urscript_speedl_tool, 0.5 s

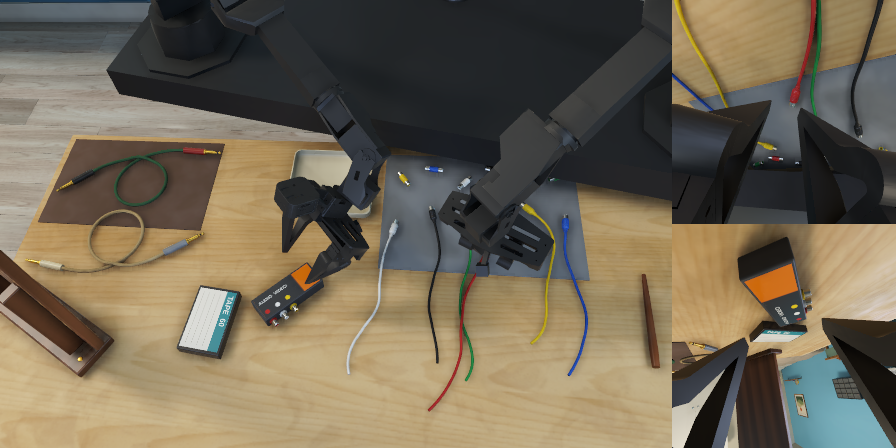R -121 750 427, -59 71 -39, 54 -1 -84, 66. L 170 752 430, 16 97 20, -80 1 60, 25. Camera 824, -7 83 55, 100 8 0

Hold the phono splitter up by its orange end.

speedl(in_tool([0.071, 0.001, 0.075, -0.08, -0.11, -0.12]), a=5) # right
rq_move(0) # right
speedl(in_tool([0.002, 0.029, 0.100, -0.04, 0.04, -0.13]), a=5) # left
rq_move(177) # left
